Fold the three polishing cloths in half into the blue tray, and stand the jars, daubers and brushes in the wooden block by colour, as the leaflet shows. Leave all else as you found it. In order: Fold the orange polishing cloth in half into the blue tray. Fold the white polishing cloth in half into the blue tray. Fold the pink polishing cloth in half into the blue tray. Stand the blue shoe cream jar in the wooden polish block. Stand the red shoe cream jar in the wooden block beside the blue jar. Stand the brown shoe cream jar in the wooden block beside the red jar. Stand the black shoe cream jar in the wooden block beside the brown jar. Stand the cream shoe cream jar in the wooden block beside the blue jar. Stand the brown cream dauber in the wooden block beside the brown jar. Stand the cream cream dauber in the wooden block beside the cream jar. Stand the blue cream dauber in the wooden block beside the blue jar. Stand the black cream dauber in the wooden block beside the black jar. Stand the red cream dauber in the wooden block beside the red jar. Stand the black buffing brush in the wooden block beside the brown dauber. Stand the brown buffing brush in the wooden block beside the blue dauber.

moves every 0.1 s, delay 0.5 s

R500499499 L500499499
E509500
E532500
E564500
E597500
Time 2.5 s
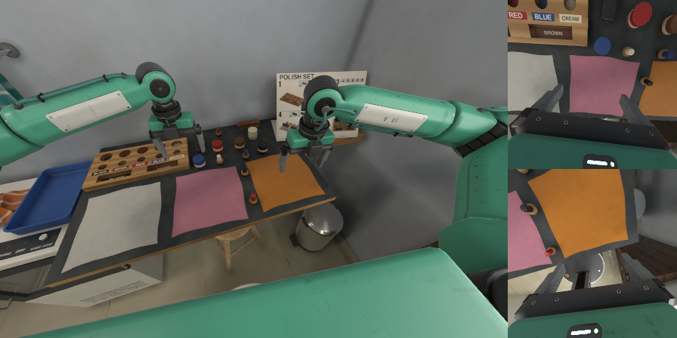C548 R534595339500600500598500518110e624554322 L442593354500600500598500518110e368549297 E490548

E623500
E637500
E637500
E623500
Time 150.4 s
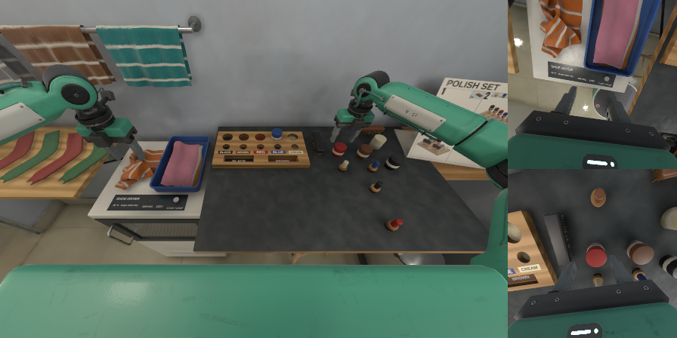C552 R586615378500600500600500500064e637564299 L404597339500600500600500500060e341553270 E500552

R500502499
R500506499
R500509499
R500510499
R499511499
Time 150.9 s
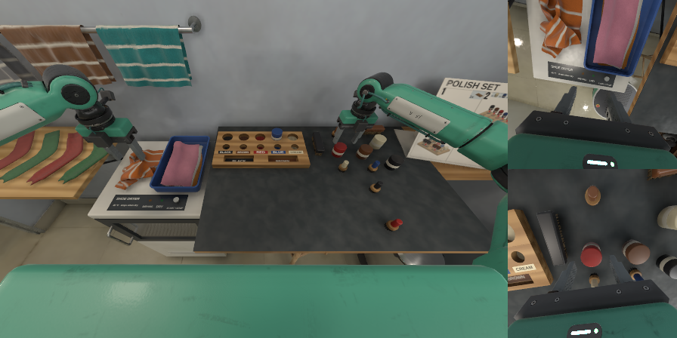C552 R588616377500600500600500500064e638565298 L404597339500600500600500500060e341553270 E500552

R499512499
R500511499
R500510499500500500497
R500508499500500500497
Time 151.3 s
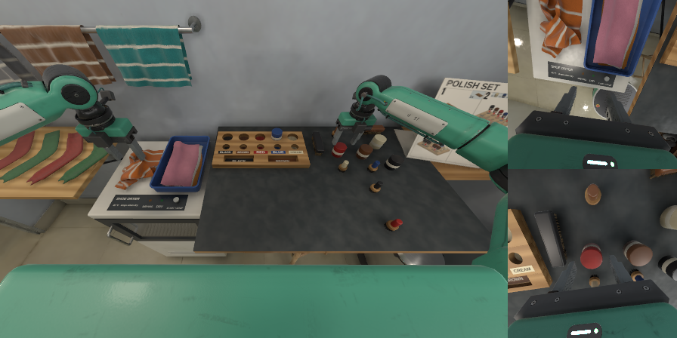C552 R588618377500600500600500500064e638565298 L404597339500600500600500500060e341553270 E500552

R500506499
R500503499
hold
hold
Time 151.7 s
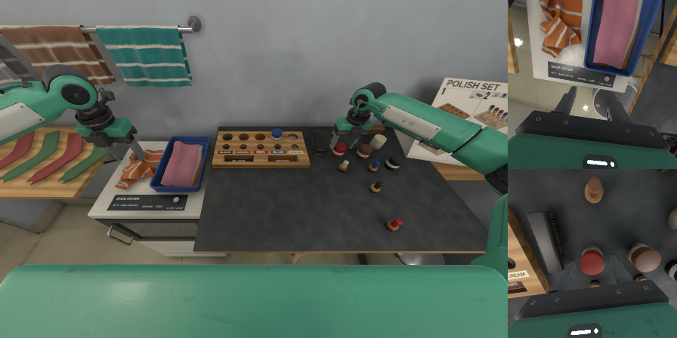C552 R588623377500600500600500500064e638568298 L404597339500600500600500500060e341553270 E500552

hold
R500499499500500500497
hold
R500499499500500500497
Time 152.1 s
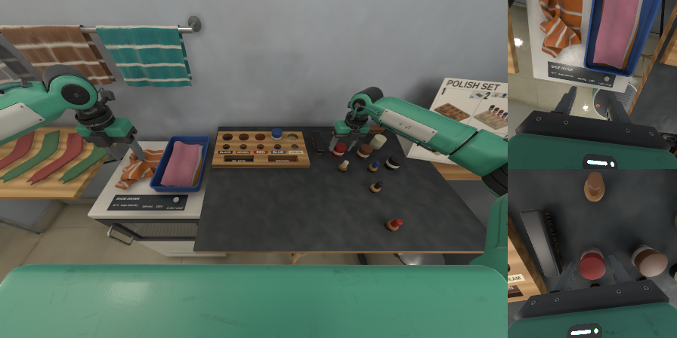C552 R588627377500600500600500500061e638569298 L404597339500600500600500500060e341553270 E500552

hold
R501499499500500500497
hold
R500499499500500500497
hold
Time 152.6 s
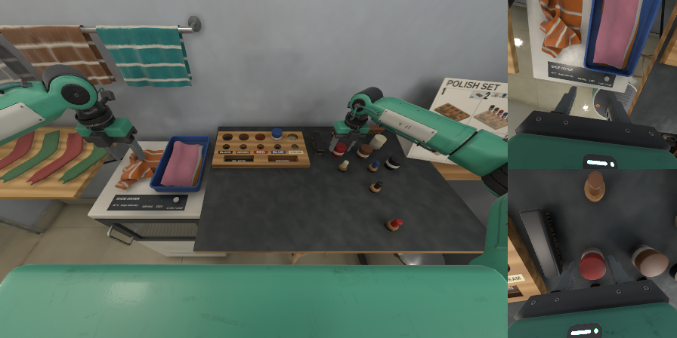C552 R588627377500600500600500500058e638569298 L404597339500600500600500500060e341553270 E500552

R500499499500500500497
hold
R500499499500500500497
hold
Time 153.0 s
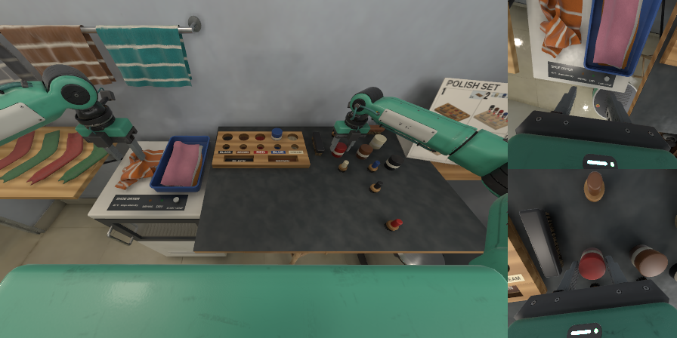C552 R588627377500600500600500500049e638569298 L404597339500600500600500500060e341553270 E500552

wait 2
R500493500
R500486500
R499481499500500500497
R498480498
R498480499
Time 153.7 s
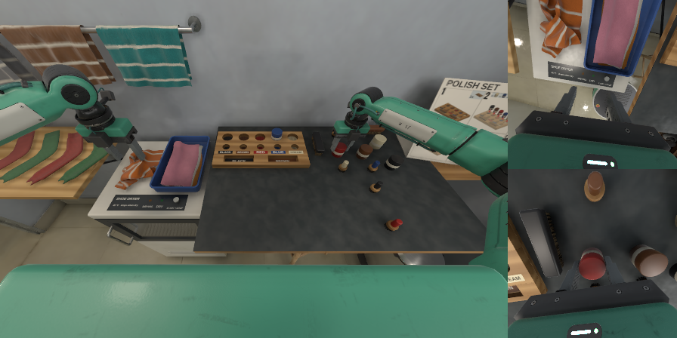C552 R588627377500600500600500500046e638569298 L404597339500600500600500500060e341553270 E500552

R496482500
R487486500
R476488500
R463489500
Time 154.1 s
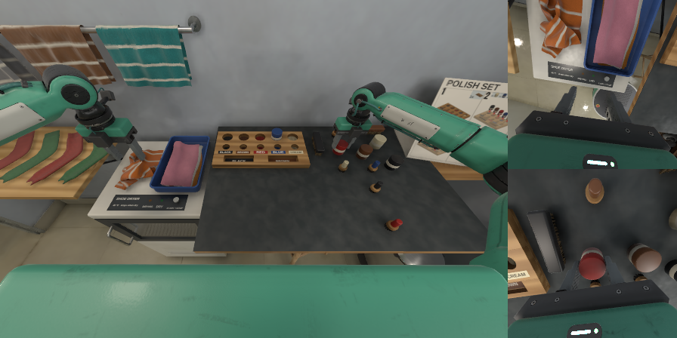C552 R588622377500600500600500500046e638567298 L404597339500600500600500500060e341553270 E500552

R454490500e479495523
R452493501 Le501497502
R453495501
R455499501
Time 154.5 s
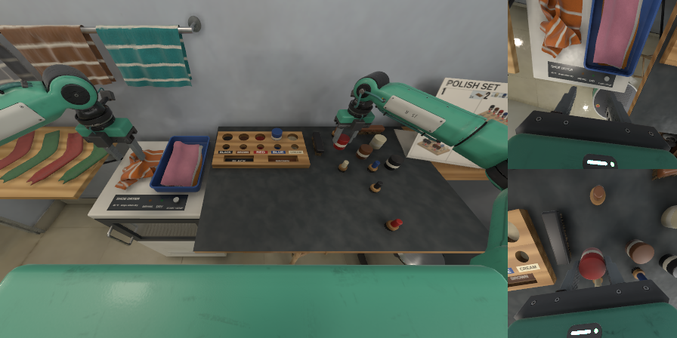C552 R585615377500600500600500500046e637565300 L404597339500600500600500500060e341553270 E500552

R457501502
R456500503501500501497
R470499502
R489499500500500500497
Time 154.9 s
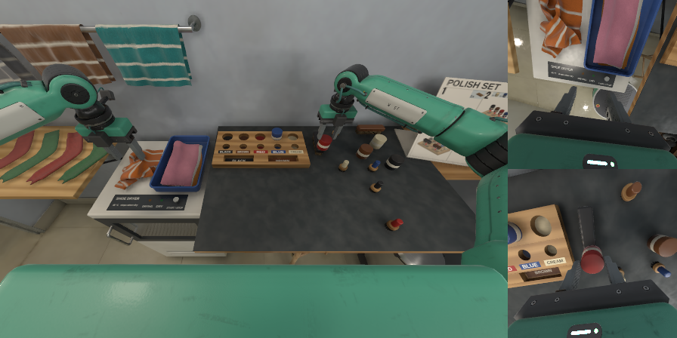C552 R567611378500600500600500500047e629563309 L404597339500600500600500500060e341553270 E500552

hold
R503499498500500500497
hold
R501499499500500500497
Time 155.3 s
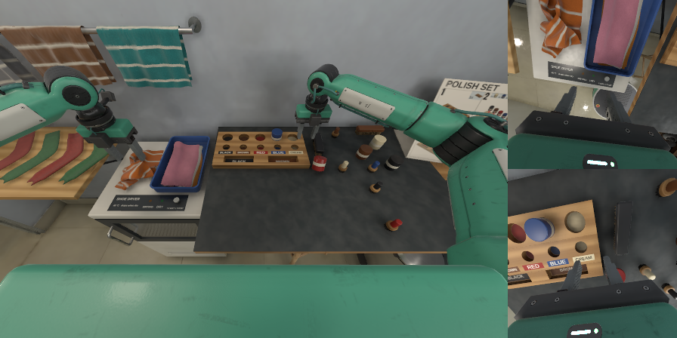C552 R547612379500600500600500500040e617564318 L404598339500600500600500500060e341553270 E500552

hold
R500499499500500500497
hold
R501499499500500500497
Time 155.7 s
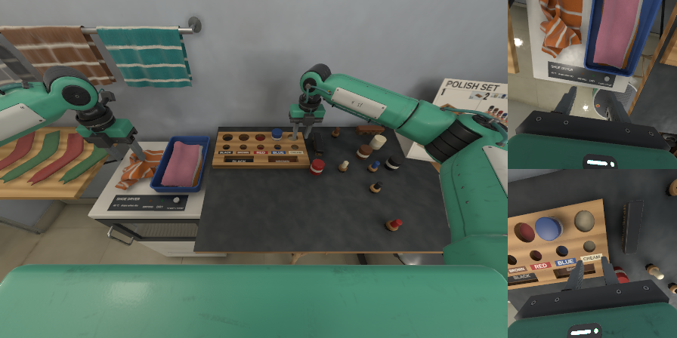C552 R544612380500600500600500500034e615564320 L404597338500600500600500500060e341553270 E500552

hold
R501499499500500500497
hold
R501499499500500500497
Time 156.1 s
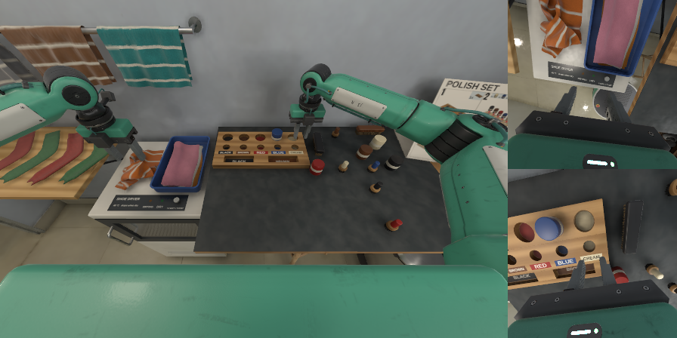C552 R544612379501600500600499500028e615564320 L404597338500600500600500500060e341553270 E500552

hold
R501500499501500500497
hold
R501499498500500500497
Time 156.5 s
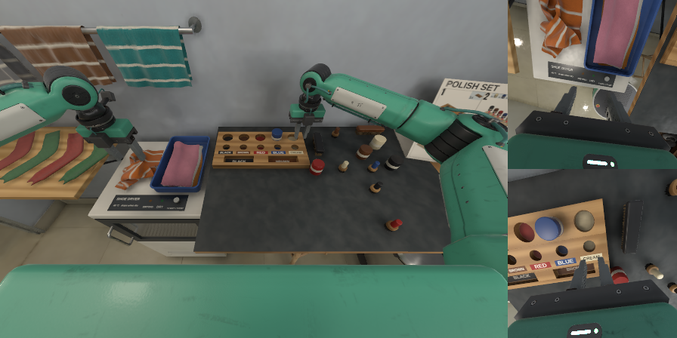C552 R544611380501600499600499500022e615564320 L404597338500600500600500500060e341553270 E500552

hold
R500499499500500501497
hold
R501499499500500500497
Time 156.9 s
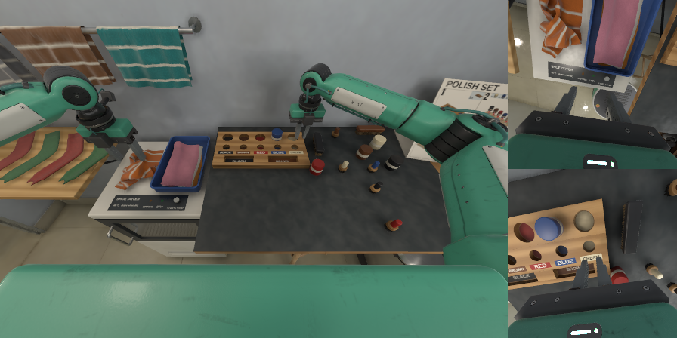C552 R544612380501600500600499500016e615564320 L404597338500600500600500500060e341553270 E500552

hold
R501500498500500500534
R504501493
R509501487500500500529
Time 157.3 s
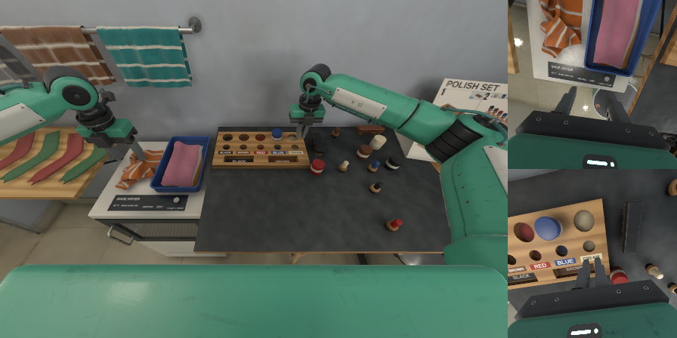C552 R544611379501600500600499500010e615564319 L404597338500600500600500500060e341553270 E500552

R513502482
R515503478500500500506
R516503476
R516503475500500501507
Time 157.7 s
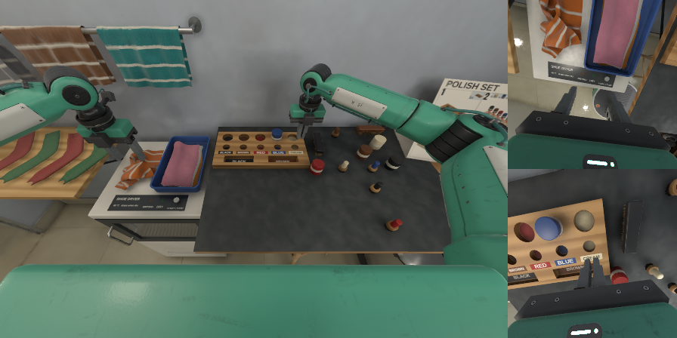C552 R544612379500600500600500500014e615564319 L404597338500600500600500500060e341553270 E500552

R517504474
R517504475500500500505
R515503477
R514503478
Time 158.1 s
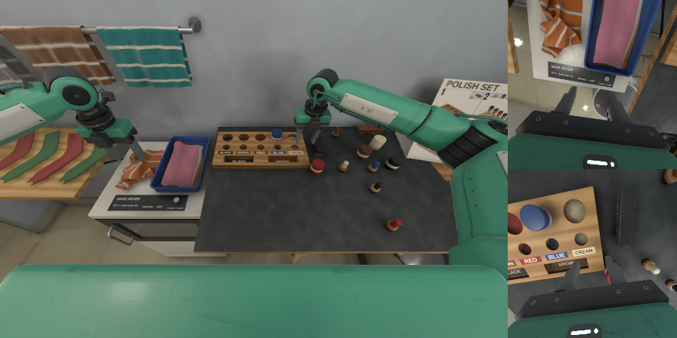C552 R549613372501600500600499500049e622565315 L404597338500600500600500500060e341553270 E500552

R511502482
R509501487
R505500492
R502500497500500500503
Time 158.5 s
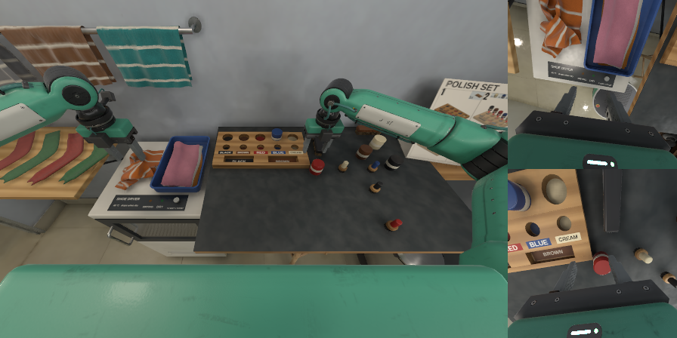C552 R556615362500600500600500500061e631566307 L404597339500600500600500500060e341553270 E500552

hold
hold
hold
hold
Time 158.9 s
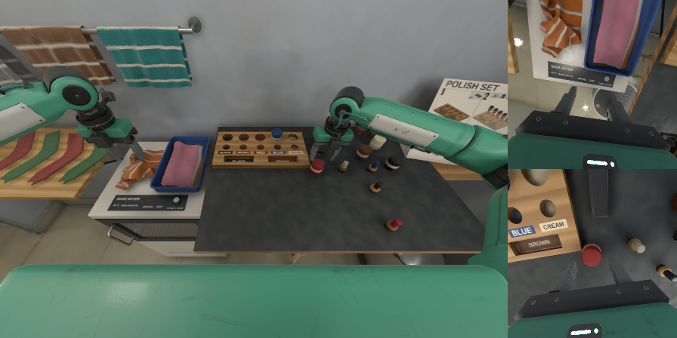C552 R561616354500600500600500500061e636566300 L404597339500600500600500500060e341553270 E500552

R500502499
R500504499
R500507499
R500508500
R499509500
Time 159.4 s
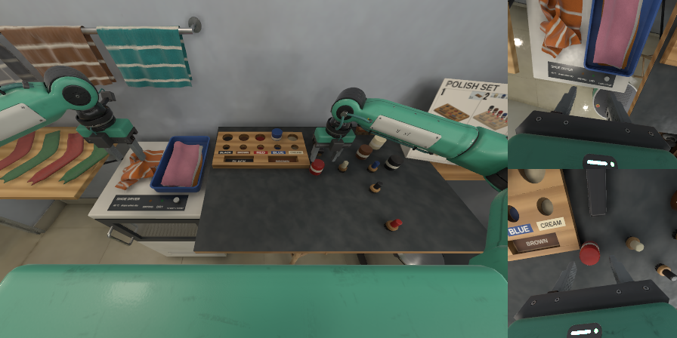C552 R561616354500600500600500500064e637566300 L404597339500600500600500500060e341553270 E500552

R499510499
R499510499
R500510500
R500509500
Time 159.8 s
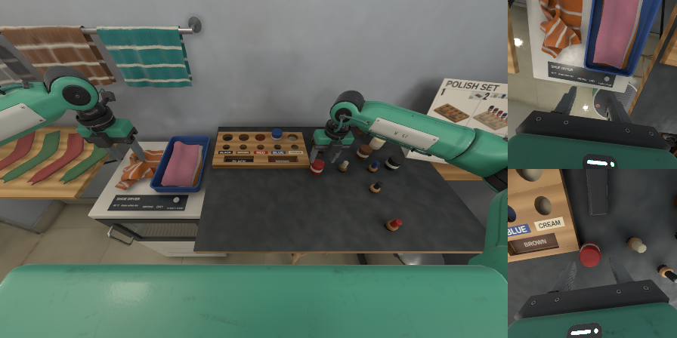C552 R561619354500600500600500500064e637567300 L404597339500600500600500500060e341553270 E500552

R499507499
R499505499
R500504499
hold
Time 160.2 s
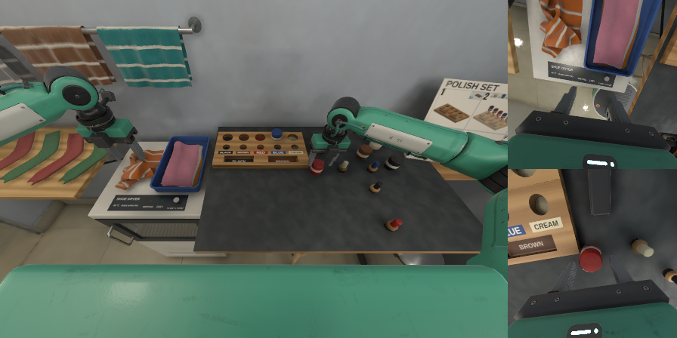C552 R560623354500600500600500500064e636569300 L404597339500600500600500500060e341553270 E500552

R501501499
hold
hold
R500499499500500500494
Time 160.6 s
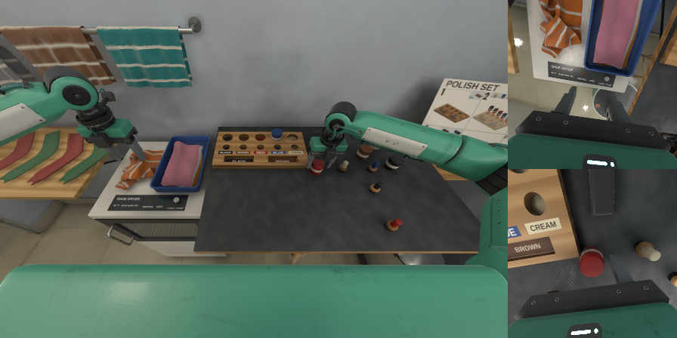C552 R560627354500600500600500500064e636570300 L404597339500600500600500500060e341553270 E500552

hold
R500499499500500500494
hold
R501499499500500500494
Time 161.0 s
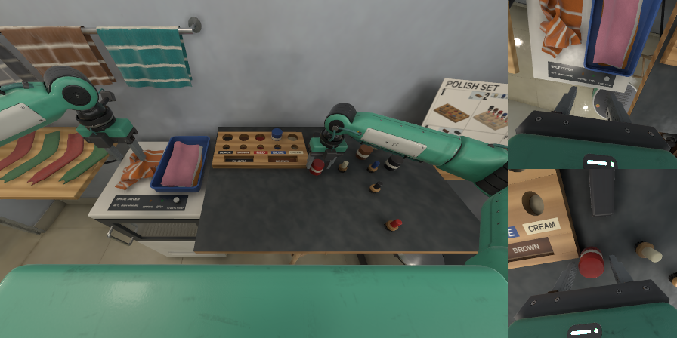C552 R560627354500600500600500500064e636571300 L404597339500600500600500500060e341553270 E500552

hold
R501499499500500500494
hold
R500499499
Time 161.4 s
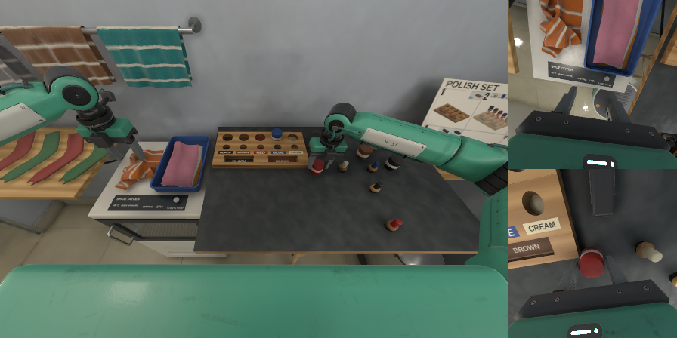C552 R560627354500600500600500500053e636571300 L404597339500600500600500500060e341553270 E500552

hold
R500499499500500500494
hold
hold
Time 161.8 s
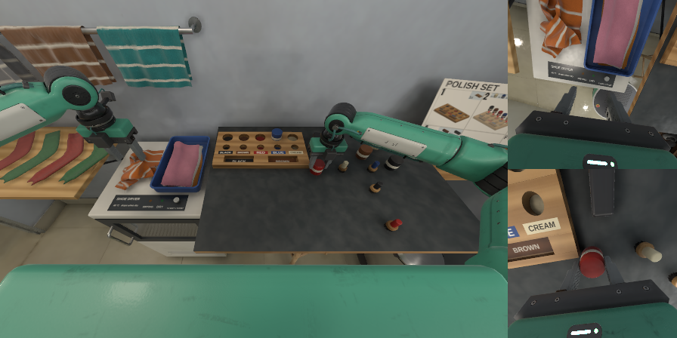C552 R560627354500600500600500500045e636571300 L404597339500600500600500500060e341553270 E500552

R501494499 L502498499500500498500
R501489498 L505498499500500497503
R501484498 L506498499500500496500
R501482498 L508497499500500494503
R501481498 L508497499500500493500
R501482497 L509497499500500493500
R499483497500500501500 L510497499501500493500
R498483497500500503500 L512496499501500492500
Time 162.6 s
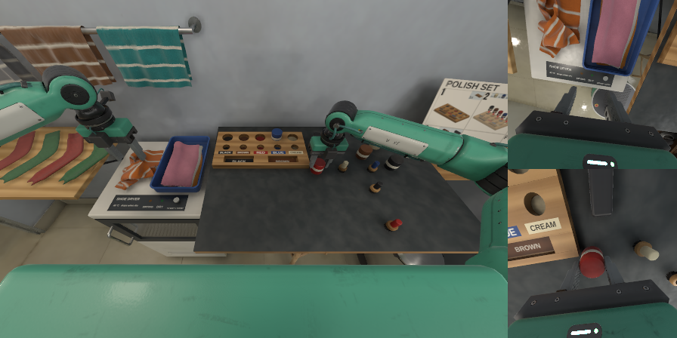C552 R560625354500600500600500500045e636570300 L405597339502600500600498500062e341553270 E500552

R494482496500500505500 L514495499500500490500
R491483495500500508500e503495497 L516495499500500489503
R487482495500500511500e505495495 L519494499500500488500
R485481495500501513500 L521493498500500487500
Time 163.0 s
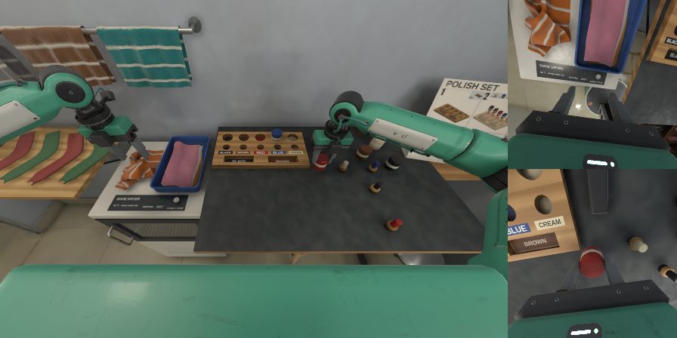C552 R560618353500600500600500500045e637567300 L408596339512599500599488500065e341553269 E500552

R482482494500501515500 L522493498500500486500
R480482493500500517500 L523493499500500485500
R479483493500500517500 L524493499500500485500
R479483494500500518500 L525492499500500485500
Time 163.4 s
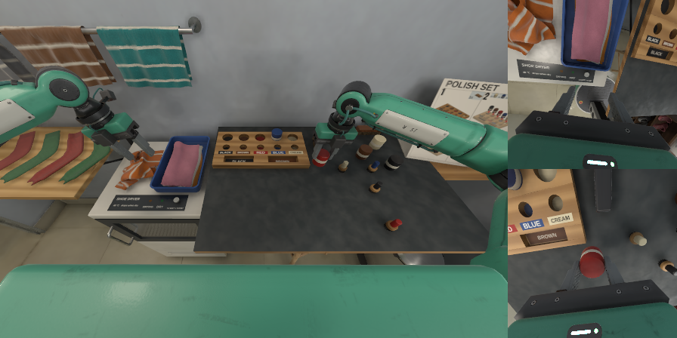C552 R558611352495600500600505500045e638565299 L413595339524597500597476500065e340554267 E500552

R478483494501500519500 L526492499500499485500
R478485493500500518500 L525493499500500486503
R479486493500500517500 L524493499501500486500
R480487494500500516500 L523494500501500486500
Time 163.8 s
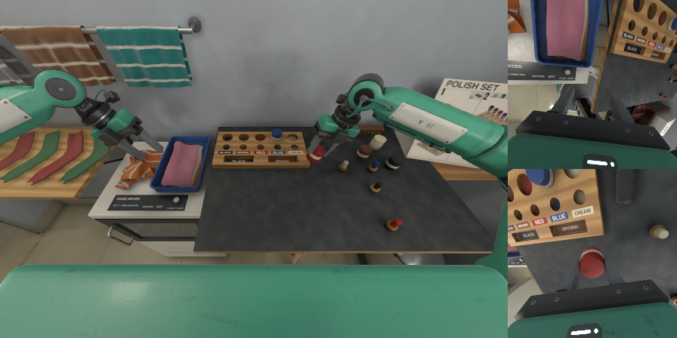C552 R550603350471596500596529500045e640565296 L424592339546589500589454500068e340555266 E500552

R481489495500500515500 L523494499500500487500e501503504
R481490495500500515500 L523495499500500487500e502501506
R480491494500500514500 L524494499500500487500e502503506
R479491494500500514500 L525494499500500487500e503508508
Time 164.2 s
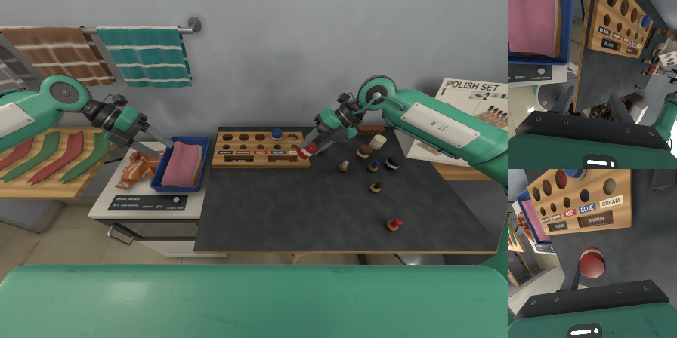C552 R540596347447584500584553500045e642568292 L434589339564577500577436500071e340557267 E500552

R478491494500500515500 L526495499500500487500
R478492494500501516500 L527495499500499487500
R478491494501501516500 L528494498500499486500
R478491494500500516500e495516500 L528494498501500486500
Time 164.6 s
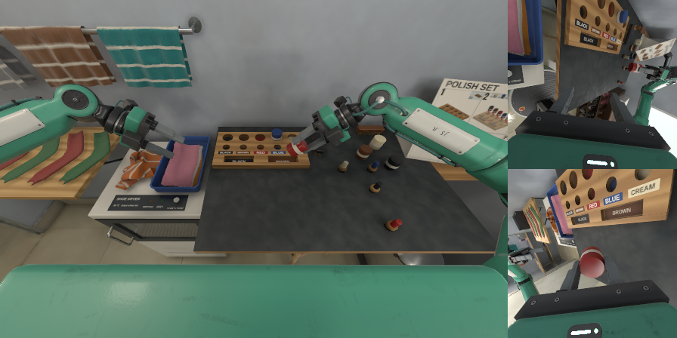C552 R533592346431572500572569500045e643573290 L443587339576564500564424500071e341558268 E500552

R478491495500500515500 L526495499501500487500
R479492495500500515500 L526495499500500487500
R479492494500500515500 L526495499500500487500
R481492495500500514500 L524495499500500488500e511526513
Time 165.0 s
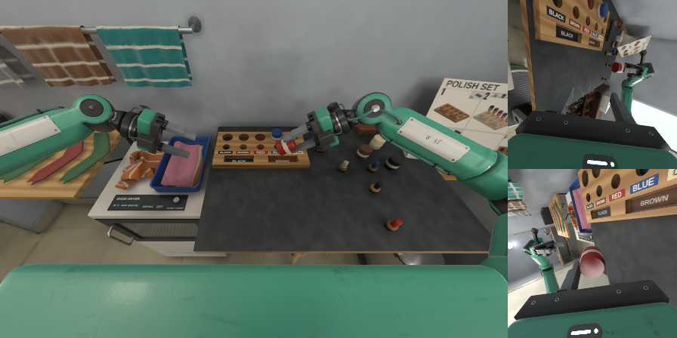C552 R522588343415553500553585499045e642578289 L456585339589546500546411501071e342561271 E500552

R482493495501500512500 L522495499500500489500e512531511
R483494495501500511500 L520496499500500490500e512530509
R485494495500500511500 L519496498500500491500e513530508
R487494496500500510500 L517497498501500492500e513528507
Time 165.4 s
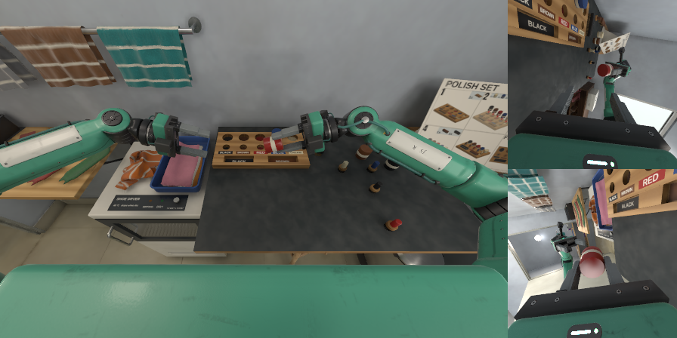C552 R512584341405532500532595499045e639586289 L468583338596527500527404500071e345568276 E500552

R490495497500500508500 L514497499500500494500e511525505
R492496497500500506500 L510497499500499495500e511520504
L505498499
L502499499500500499500
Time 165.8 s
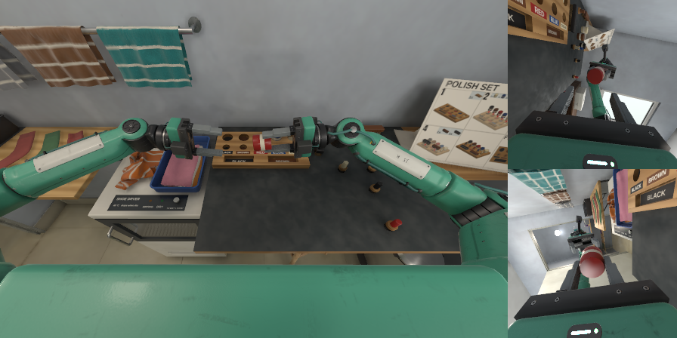C552 R504582340401513500513599500045e635596290 L477581338599511500511401501071e349579281 E500552

R500499499
hold
hold
hold
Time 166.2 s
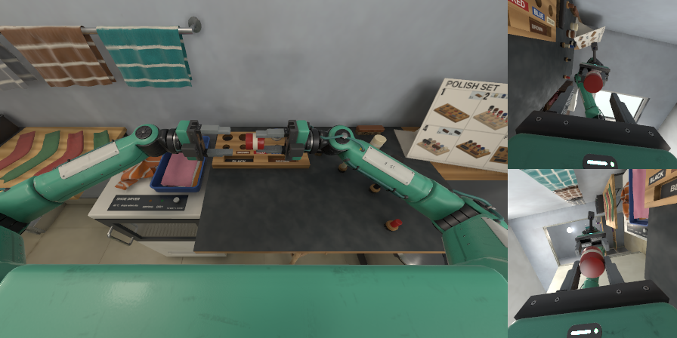C552 R499580339400501500501600500045e630603290 L483580338600501500501400500071e354590283 E500552

R500499498
R499499498
hold
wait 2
L505499498500500500497
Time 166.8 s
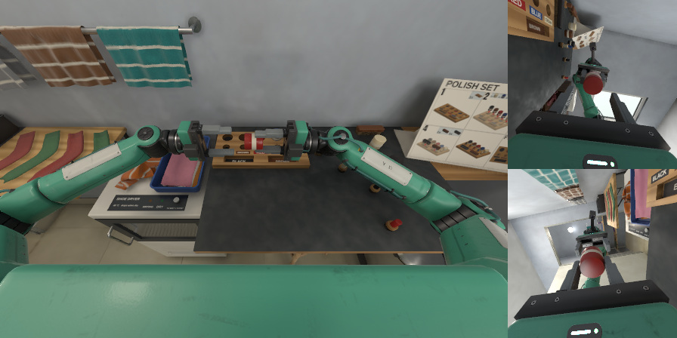C552 R499580339400500500500600500045e629604290 L484580339600500500500400501071e354590283 E500552

L509499498e507508506
L513499499e511512508
L515499499501500500497e512513509
L516499499e512509511
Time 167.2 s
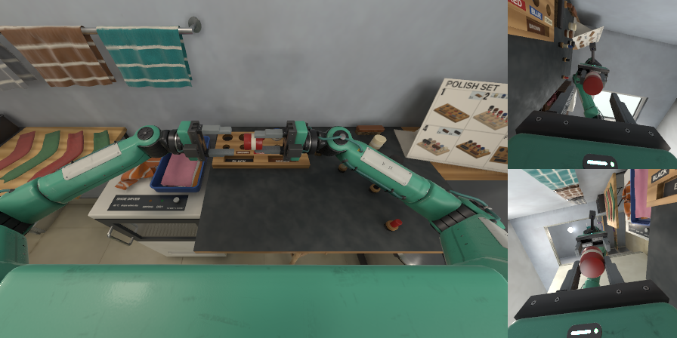C552 R498580338400500500500600500045e629604290 L484580339600500500500400501071e354590283 E500552

L516498499500500500500
L515498499
L514499499500500500497
L512499499
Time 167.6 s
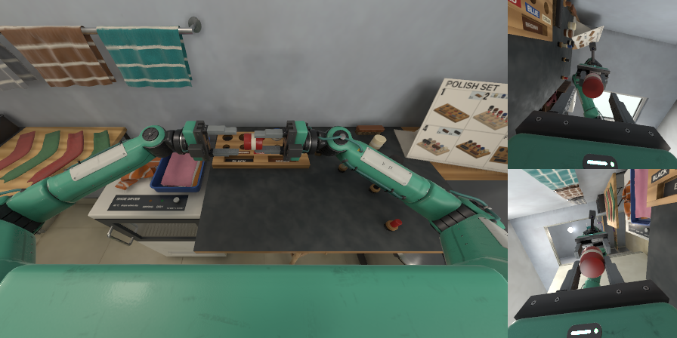C552 R498580338400500500500600500045e629604290 L488580339600500500500400500065e357593285 E500552

L509499499
hold
hold
hold
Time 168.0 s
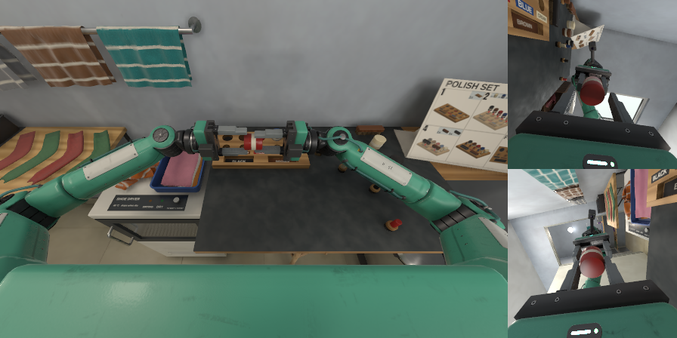C552 R498580338400500500500600500045e629604290 L495580338600500500500400500062e361595289 E500552

hold
L500499499500500500494
hold
L500499499500500500494
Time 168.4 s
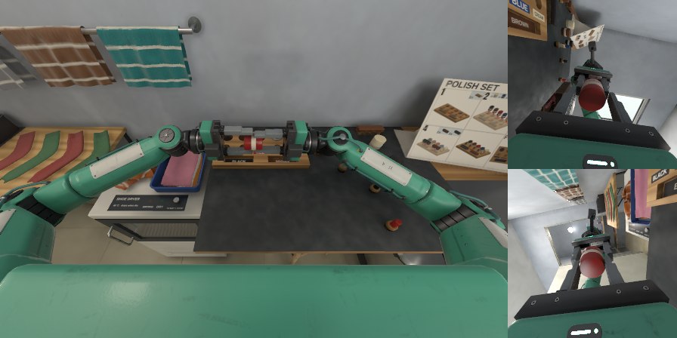C552 R498580338400500500500600500045e629604290 L498580339600500500500400500062e363596292 E500552

hold
L501499498500500500494
hold
L500499498500500500494
L500499499
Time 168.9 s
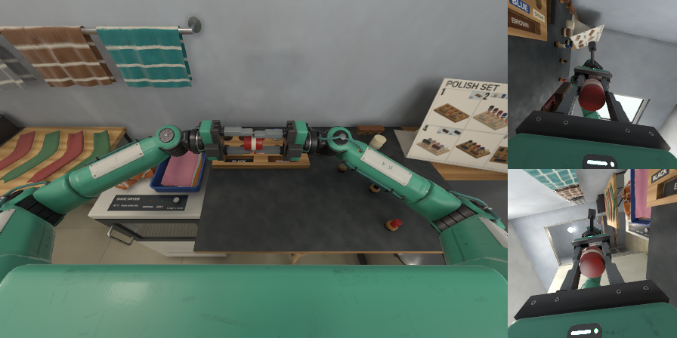C552 R498580338400500500500600500045e629604290 L498579339600500500500400500056e363596292 E500552

hold
hold
R500500499500500500517
hold
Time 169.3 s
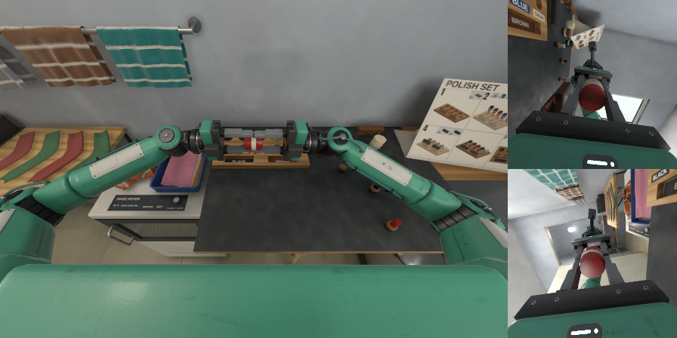C552 R498580338400500500500600500045e629604290 L497580338600500500500400500046e363596292 E500552

hold
hold
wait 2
R507499499
R514499499
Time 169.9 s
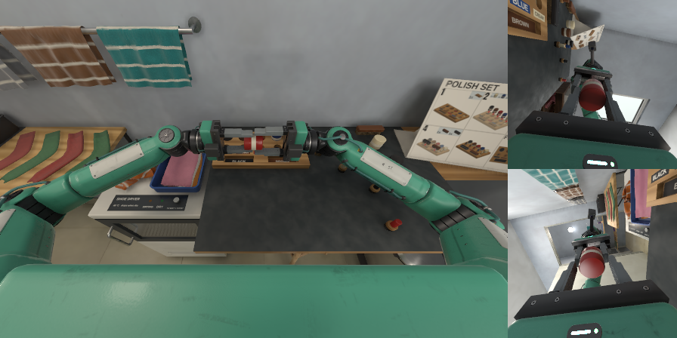C552 R498580338400500500500600500062e629604290 L498580339600500500500400500046e363596292 E500552

R519499498
R521498498
R522499499
R523499499e511496486
R523500499e512494486 L500499499500500501500
R522500499501500499500 L500500500500500502500
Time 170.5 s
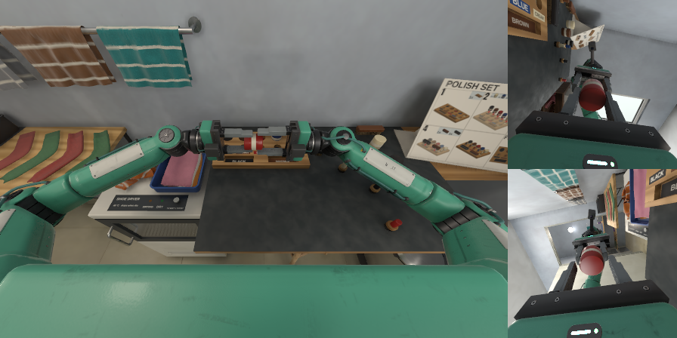C552 R502580338400500500500600500062e631604288 L498580339600500500500400500046e363596292 E500552

R522501499500500495500 L498501502500500505500
R522502500500500492500 L497503504500500508500
R522503500500500489500 L496504506501500511500
R523504500500500486500 L495506508500500513500
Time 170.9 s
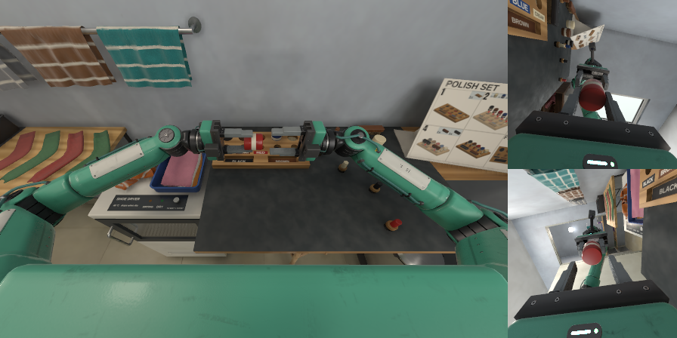C552 R510580338400500500500600500062e636603281 L498580339600500500500400500046e363596292 E500552

R523505500500500484500 L494507510500500515500
R523506501500500483500 L494508511500500517500e500464515
R525506501500500482500 L493508513500500519500
R526506501500500481500 L493508513500500519500
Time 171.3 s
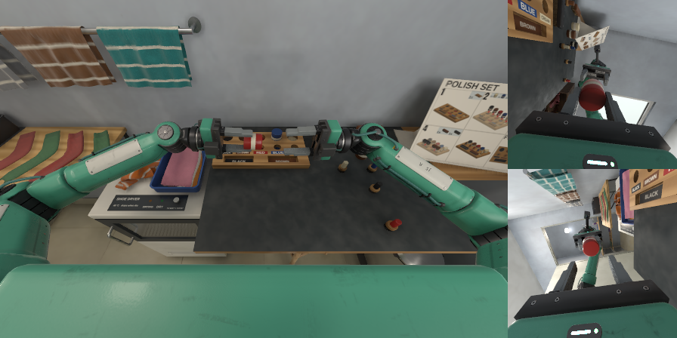C552 R521581338400507500507600500062e642597276 L497580340600507500507400500046e362590294 E500552

R527506501500499481500 L494509513500500519500
R527506502500499481500 L494509513500500518500
R528506502500500482500 L495508513500500517500
R529505503500500484500e503485500 L496508513501500516500
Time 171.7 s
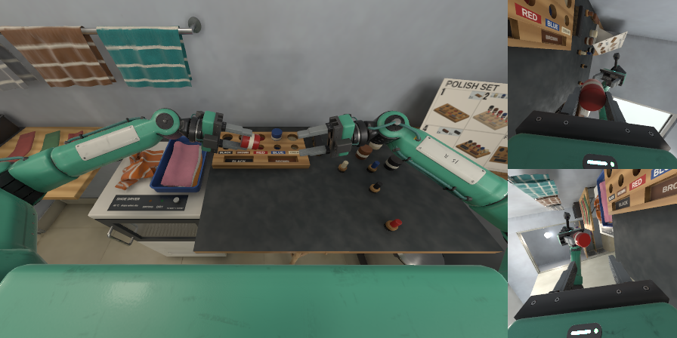C552 R530583339403526500526597500062e648586274 L495583344597526500526403500046e361577300 E500552

R530506504500500485500 L499508514501500516500
R532507506500500484500 L502508515500500516500
R534508510500500483500 L505509515500500516500
R536508513500500483500 L507509516500500517500e530480522
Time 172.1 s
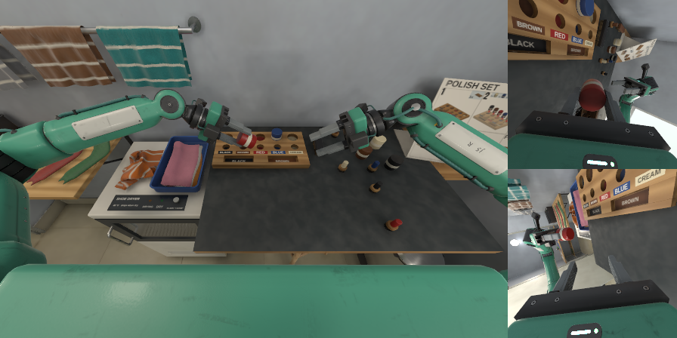C552 R543586340416555500555584500062e650577273 L492588351584555500555416500046e364564306 E500552

R537509514500499483500 L509509517500500517500e535480523
R538510516501499483500 L510509518501500517500e538481522
R537510517501500483500 L511510519501500516500e541484521
R537510518500500483500 L512511520500500516500
